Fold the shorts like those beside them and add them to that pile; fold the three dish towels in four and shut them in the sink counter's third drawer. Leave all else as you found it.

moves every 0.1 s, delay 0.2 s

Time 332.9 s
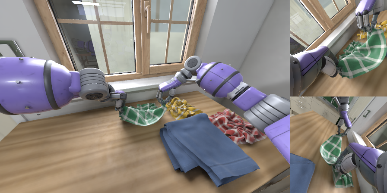C531 R524574356492600500400492499000t515542622i519558626m503555625r487550622e586546299 L469574341501600508487508401000t515456622i518442626m504446625r487449621e403516270 E489532

R492482487499507500500 L484481490
R492482487499507500500 L485482489
R492482488500507500500e508490496 L485482489499499500500
R492482488500506500500 L485482490
R492482488500506500500 L485481490
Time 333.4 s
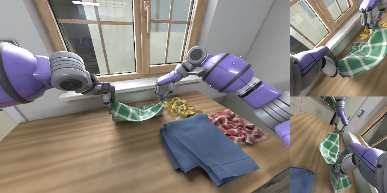C531 R520564350493600501401493512000t515542622i519558626m503555625r487550622e591542296 L461564335501600507488507401000t515456622i518442626m504446625r487449621e397513262 E489532

R492482488500507501500 L485482489
R492481488500507501500 L485482489e492492484
R492481488500507500500 L485481489499500501500
R492482488500507500500 L485481490
R492482488500507500500 L485482490e491502487
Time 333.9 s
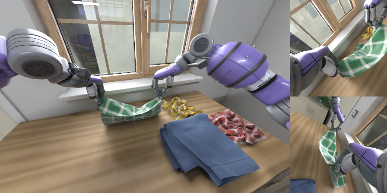C531 R515553343493600502403493525000t515542622i519558626m503555625r487550622e593538295 L452553329501600507488507401000t515456622i518442626m504446625r487449621e391510253 E489532

R492481487500506500500 L485482489e490507488
R493482488500506500500 L486483489
R495489493 L491490493499500500500
L497496498
hold
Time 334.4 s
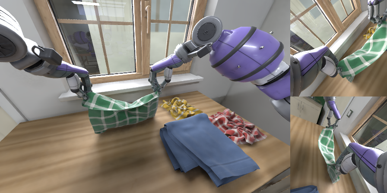C531 R512545338493600503406493534000t515542622i519558626m503555625r487550622e593534295 L446546324501600506488506401000t515456622i518442626m504446625r487449621e387511247 E489532

hold
hold
R500500499500501500500
hold
hold
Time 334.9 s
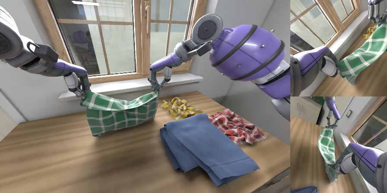C531 R512545338493600503406493534000t515542622i519558626m503555625r487550622e593534295 L446546324501600506488506401000t515456622i518442626m504446625r487449621e387511247 E489532

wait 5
R500499500 L500498500
R500493500e495503503 L500493500e499509506
R500484500e490503505 L500484500501500500500e498514511
R500477500e488498505 L500477500e500511512
R500473500e487492505 L500473500e503504512
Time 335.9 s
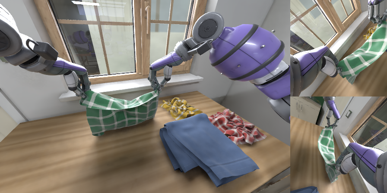C531 R512544338493600503407492535000t515542622i519558626m503555625r487550622e591537297 L446545325501600506488506401000t515456622i518442626m504446625r487449621e387517250 E489532

R500475499e489490504 L500475500e504500511
R500479500e491490502 L500479500e504498507
R500482500e493489500 L500482500e504497506
R500480500e492487500 L500481500e505497507
R500484501e492490499 L500484500e506500507
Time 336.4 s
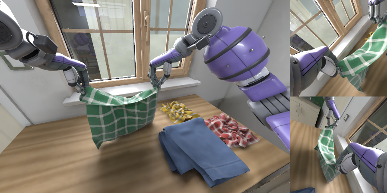C531 R511542341493600503407492535000t515542622i519558626m503555625r487550622e585542301 L445543327501600507488507401000t515456622i518442626m504446625r487449621e388528257 E489532

Re493496499 L500493501e506505506
L500499501499500500500e505508505
Re497503500 Le503507504
R500500500
hold
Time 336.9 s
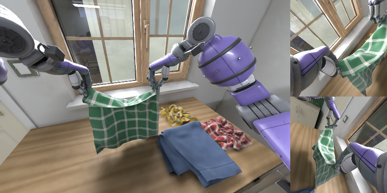C531 R511546343493600503407493535000t515542622i519558626m503555625r487550622e582548302 L445547330501600505488506401000t515456622i518442626m504446625r487449621e390537262 E489531

hold
hold
hold
hold
hold
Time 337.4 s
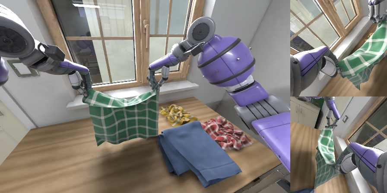C531 R511546343493600503407493535000t515542622i519558626m503555625r487550622e581548303 L445546330501600506488506401000t515456622i518442626m504446625r487449621e390537262 E489532

B498502500
B491505501
B482509503
B473514505
B465518506
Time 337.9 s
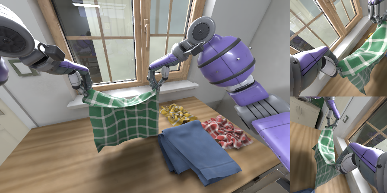C532 R511546343493600503407493535000t515542622i519558626m503555625r487550622e581548302 L445547330501600505488505401000t515456622i518442626m504446625r487449621e390537261 E489532

B458522507
B452525508
B446528509
B442530509
B439531510
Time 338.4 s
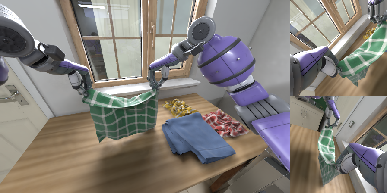C531 R511546343493600503407493535000t515542622i519558626m503555625r487550622e581548302 L445546330501600505488505401000t515456622i518442626m504446625r487449621e390537261 E489532

B438532510
B438532511
B439532510
B441530510
B446528509
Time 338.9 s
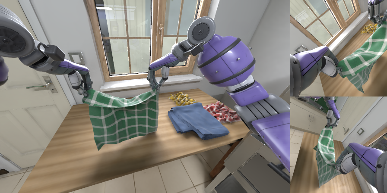C531 R511546343493600503407493535000t515542622i518558626m503555625r487550622e582548303 L445546330501600506488506401000t515456622i518442626m504446625r487449621e390537262 E489532

B450526509
B456523507
B463519506
B470515505
B479511504
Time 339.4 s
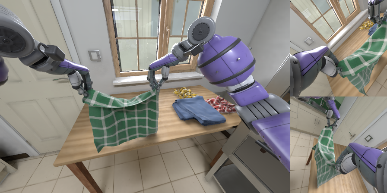C531 R511546343493600503407493535000t515542622i518558626m503555625r487550622e582548303 L445546330501600506488506401000t515456622i518442626m504446625r487449621e391537263 E489531

B488506502
hold
hold
hold
hold
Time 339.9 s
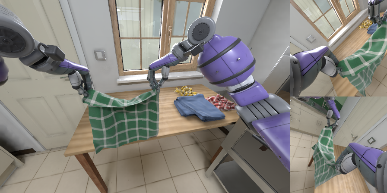C531 R511546343493600503407493535000t515542622i518558626m503555625r487550622e581548302 L445546330501600506488506401000t515456622i518442626m504446625r487449621e390537262 E489531

hold
hold
hold
hold
hold
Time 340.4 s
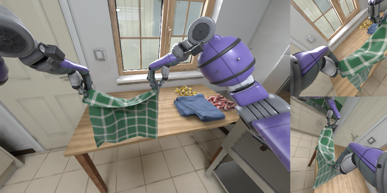C531 R511546343493600503407493535000t515542622i518558626m503555625r487550622e581548302 L445546330501600506488506401000t515456622i518442626m504446625r487449621e390537262 E489532

hold
hold
hold
hold
hold
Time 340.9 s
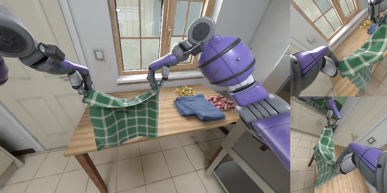C531 R511546343493600503407493535000t515542622i518558626m503555625r487550622e581548303 L445546330501600506488506401000t515456622i518442626m504446625r487449621e390537262 E489532

hold
R501504493 L500504492
R503507485500501500500 L500507484
R503509481 L500509479
R503508481500501500500 L500509479
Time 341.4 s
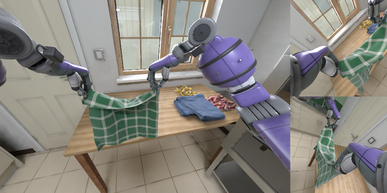C531 R511548340493600503407493535000t515542622i518558626m503555625r487550622e584549301 L445548326501600506488506401000t515456622i518442626m504446625r487449621e389538260 E489532

R503509482 L500509481
R503509483499501500500 L499509481499499500500
R503509483 L500509480
R503509483500501500500 L500509481
R502514489 L500515488500500500500
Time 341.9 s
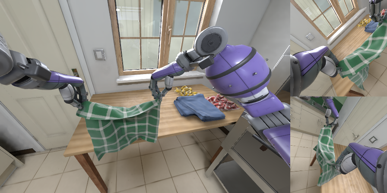C531 R513552331493600503407493537000t515542622i518558626m503555625r487550622e590553297 L445553316500600506489506401000t515456622i518442626m504446625r487449621e385540253 E489532

R501520496 L500520495
R500524499 L500523499
R500524499 L500524500
R501523499 L500523499
R501523499 L500523498
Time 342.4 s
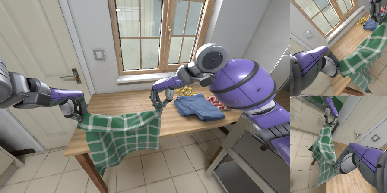C531 R513562327493600503408493538000t515542622i518558626m503555625r487550622e594558292 L445563312501600506489506401000t515456622i518442626m504446625r487449621e382545248 E489532

R500523499 L501523499
R500524499 L501524499e497506492
R500524499 L500524499
R500522498 L500522499
R500513499 L500513499
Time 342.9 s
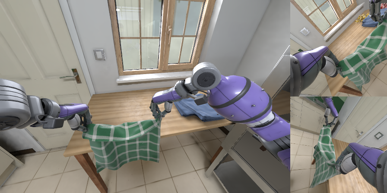C531 R513575327493600503408493538000t515542622i518558626m503555625r487550622e597564287 L445575312500600506489506401000t515456622i518442626m504446625r487449621e381549244 E489532

R501505500
L500500500
hold
hold
hold
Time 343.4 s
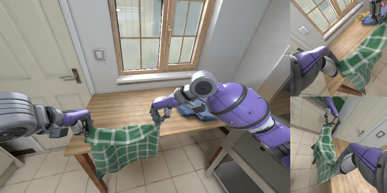C531 R514578327493600503408493537000t515542622i518558626m503555625r487550622e598565286 L445579312500600506489506401000t515456622i518442626m504446625r487449621e381551243 E489532

hold
hold
hold
hold
E510510
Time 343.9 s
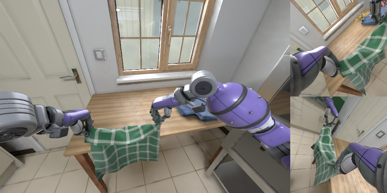C531 R514578327493600503408493538000t515542622i518558626m503555625r487550622e598565286 L445579312500600506489506401000t515456622i518442626m504446625r487449621e381551243 E489532

E529530
E546547
E547547
hold
hold
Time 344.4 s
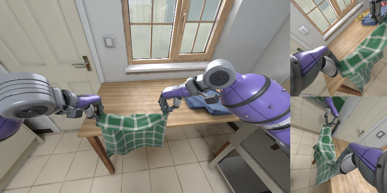C540 R528575324494600504414493550000t515542622i518558626m503555625r487550622e605562272 L457576319501600506475506403000t515456622i518442626m504446625r487449621e384548261 E497540

hold
hold
hold
hold
hold
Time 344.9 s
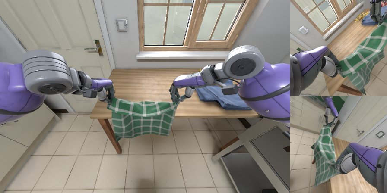C543 R533574323494600505417493555000t515542622i518558626m503555625r487550622e607561267 L462575322502600505470506405000t515456622i518442626m504446625r487449621e386547267 E500543

hold
hold
hold
hold
hold
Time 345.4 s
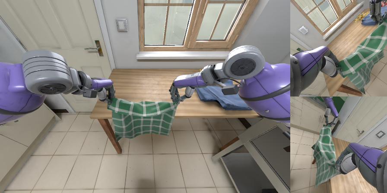C543 R533574323494600505417493555000t515542622i518558626m503555625r487550622e607561267 L462575322502600505470506405000t515456622i518442626m504446625r487449621e386547267 E500543

hold
hold
hold
hold
R500501500 L500501500
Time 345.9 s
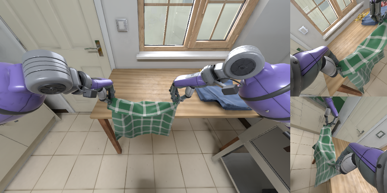C543 R533574323494600505417493555000t515542622i518558626m503555625r487550622e607561267 L462575322502600505470506405000t515456622i518442626m504446625r487449621e386547267 E500543

R500506502 L499506502
R501511505 L499512505
R501514507 L498514507
R501514507 L499514507
R501514506 L499514506
R501514506 L499514506
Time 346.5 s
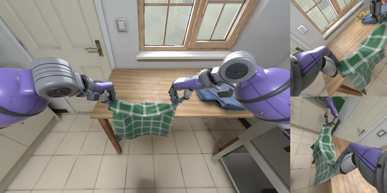C543 R533580326494600504417493555000t515542622i518558626m503555625r487550622e606563266 L462580324502600505470506405000t515456622i518442626m504446625r487449621e386549267 E500543

R501515506 L498515507
R501515507 L498515507
R501515506 L499514506
R501513506 L499513506
R501514506 L499514506
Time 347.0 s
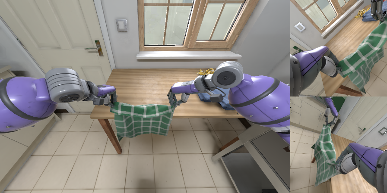C543 R533587329494600504417493555000t515542622i518558626m503555625r487550622e605566265 L461588328502600505470505405000t515456622i518442626m504446625r487449621e387552266 E500543

R501514507 L499515506
R501515507 L499515506
R501513506 L499512506
R501508503 L499508504
R500502501
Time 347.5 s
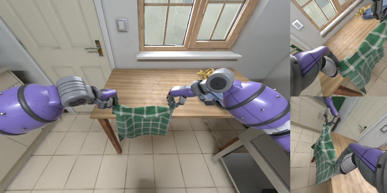C543 R534595332494600504417493555000t515542622i518558626m503555625r487550622e604569265 L460595331502600505470505405000t515456622i518442626m504446625r487449621e388555266 E500543

hold
R500500500
hold
hold
hold
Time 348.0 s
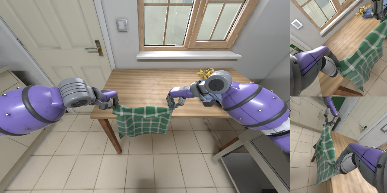C543 R534595333494600504417493555000t515542622i518558626m503555625r487550622e604569265 L460596331502600505470506405000t515456622i518442626m504446625r487449621e388556266 E500543

hold
B503500500
B511500500
B523500501
B535500501
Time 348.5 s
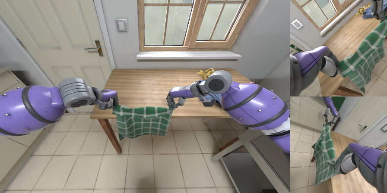C543 R534595333494600505417492555000t515542622i518558626m503555625r487550622e604570266 L460596332502600506470506405000t515456622i518442626m504446625r487449621e388556267 E500543

B547499501
B556499501
B561500502
B565500502
B564500502
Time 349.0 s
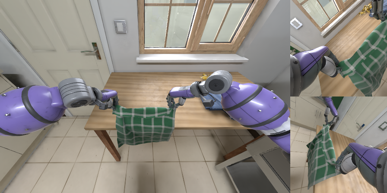C543 R534595333494600505417492555000t515542622i518558626m503555625r487550622e603570265 L460596331502600506470506405000t515456622i518442626m504446625r487449621e387556266 E500543

B563500502
B559500502
B552499501
B542499501
B531500501
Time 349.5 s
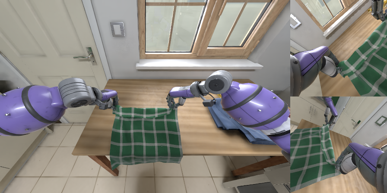C543 R534596332494600504417493555000t515542622i518558626m503555625r487550622e604569264 L460596331502600505470506405000t515456622i518442626m504446625r487449621e388556265 E500543

B519500501
hold
hold
hold
hold
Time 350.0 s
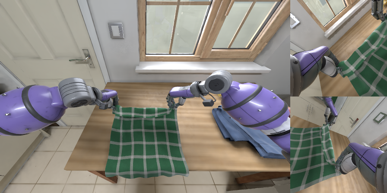C543 R534596333494600504417493555000t515542622i518558626m503555625r487550622e604569264 L460596331502600505470506405000t515456622i518442626m504446625r487449621e388556266 E500543

hold
hold
hold
hold
hold
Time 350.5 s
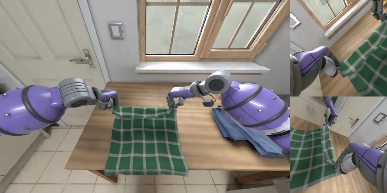C543 R534595333494600505417493555000t515542622i518558626m503555625r487550622e604569265 L460596331502600505470506405000t515456622i518442626m504446625r487449621e388556266 E500543

hold
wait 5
R500500501 L500500501
R500503507 L500503507
R500506514 L500506515
R500507517 L500507518
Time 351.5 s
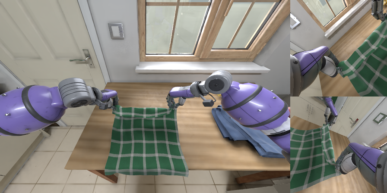C543 R534596333494600505417493555000t515542622i518558626m503555625r487550622e603570265 L460596332502600506470506405000t515456622i518442626m504446625r487449621e388556266 E500543

R500507517 L500507518500501500500
R500507517 L500507518
R500507517 L501507518
R500507518500501500500 L500507518
R500506518 L500507518
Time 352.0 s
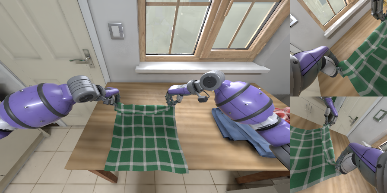C543 R534599342494600504417493555000t515542622i518558626m503555625r487550622e598571270 L460600341502600505469505405000t515456622i518442626m504446625r487449621e392558271 E500543

R500506517 L500507518
R500507516 L500507518
R500506516 L500506516
R500505515 L500505515
R500505514 L500504514
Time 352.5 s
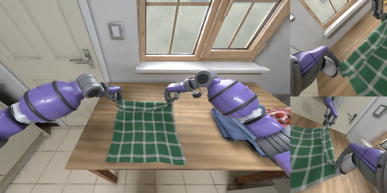C543 R534603351494600504417493556000t515542622i518558626m503555625r487550622e593572275 L460603351502600505469505405000t515456622i518442626m504446625r487449621e396560275 E500543

R500505514 L500504514
R500504514 L500505514
R500504514 L500505514
R500504514 L500505514e506498507
R500505514 L500504514
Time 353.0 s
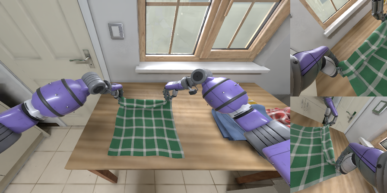C543 R534606359494600504417493555000t515542622i518558626m503555625r487550622e587571280 L460606359502600505469505405000t515456622i518442626m504446625r487449621e401562278 E500543

R500505514 L500504514
R500504513 L500504513
R499503508 L500503508
L500501503
R500499500
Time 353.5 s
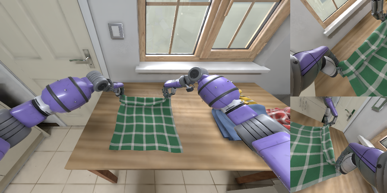C543 R534608366494600504417493555000t515543622i518558626m503555625r487550622e582570284 L460608365502600505469505405000t515456622i518442626m504446625r487449621e404561282 E500543

hold
hold
hold
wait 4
R501491495499500500500 L500490495499501500500
R501481491498500500500 L501480491497501500500
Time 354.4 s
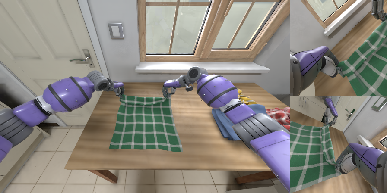C543 R534608366494600504417493556000t515543622i518558626m503555625r487550622e583570284 L461608365502600505469506405000t515456622i518442626m504446625r487449621e404561282 E500543

R501475488497500500500 L501475489496500500500
R501477487496500500500 L501478488496500500500
R501483485496500500500 L500482486496500500500
R500487483496500500500 L500487483496500500500
R500490480495500500500 L500490481496500500500
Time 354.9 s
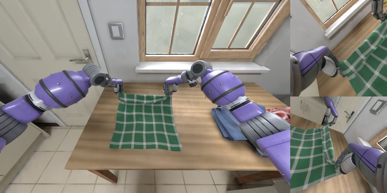C543 R535598360494600500417495556000t515543622i518558626m503555625r487550622e587567283 L461598360502600500468501405000t515456622i518442626m504446625r487449621e401557281 E500543

R500490480495500500500 L500490480496500500500
R500491481496500500500 L500490481495500500500
R500491480496500500500 L500491482495500500500
R500495480495500500500e510496494 L501495482495500500500
R500499480495500500500 L500499481495500500500
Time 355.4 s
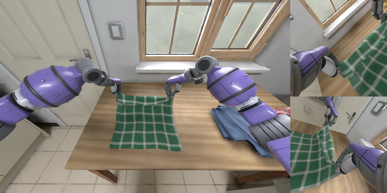C543 R535592350494600493417500556000t515542622i518558626m503555625r487550622e592567279 L461593350502600493468494405000t515456622i518442626m504446625r487449621e398554279 E500543

R500501481495500500500 L500501480495500500500
R500502480495500500500 L500502480495500500500e493496494
R500501480495500500500 L500502481495500500500
R500502480495500500500 L500501481495500500500
R500504480495500500500 L500504480495500500500
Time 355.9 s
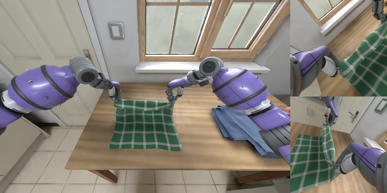C543 R534592339494599484418504556000t515542622i518558626m503555625r487550622e596567275 L461593339502599485469486406000t515456622i518442626m504446625r487449621e394553276 E500543

R500506481495499500500 L500506482495500500500
R500507481495500500500 L500508482495500500500
R500508482495500500500 L500508483495500500500
R500507482495500500500 L500507482495500500500
R500507482495500500500 L500507482495500500500
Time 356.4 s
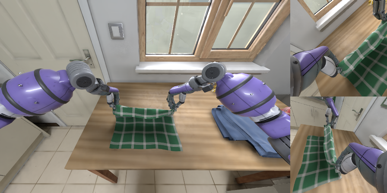C543 R534595328495597476418509556000t515542622i518558626m503555625r487550622e600568271 L461595329502597476469478408000t515456622i518442625m504446625r487449621e392554273 E500543

R500509483495500501500 L500509484495500500500
R500511485495500501500 L500512486495500500500
R501512487495500500500 L500512487496500500500
R500512487496500500500 L500512488496500500500
R500512487496500500500 L500512488496500500500
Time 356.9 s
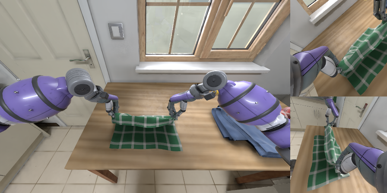C543 R535600318494594466417514555000t515542622i518558626m503555625r487550622e602570266 L461601319502595467469470410000t515456622i518442625m504446625r487449621e390555270 E500543

R500511488496500500500 L500511488496501500500
R500507492 L500507492
R500503497 L500503497499500500500
L500500500
R500500500
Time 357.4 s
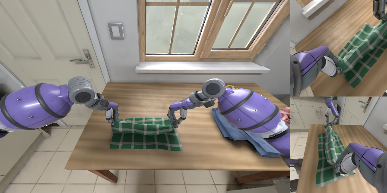C543 R535605313494592462417517554000t515542622i518558626m503555625r487550622e603571263 L461605315502593463468465412000t515456622i518442625m504446625r487449621e390557269 E500543

hold
hold
hold
R500500499
hold
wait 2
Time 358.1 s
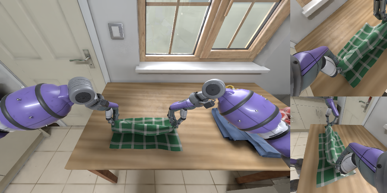C543 R535605313494592462417517554000t515542622i518558626m503555625r487550622e603571263 L461605315502593462468465412000t515456622i518442625m504446625r487449621e390557269 E500543

R500504495499500500500 L500504496499500500500
R500508489498500500500 L501508491498500500500
R500509486498500500500 L501509489498500500500
R499509486498500500500 L500509489498500500500
R499509486497500500500 L500510489498500500500
R500510486497500500500 L500510489497500500500
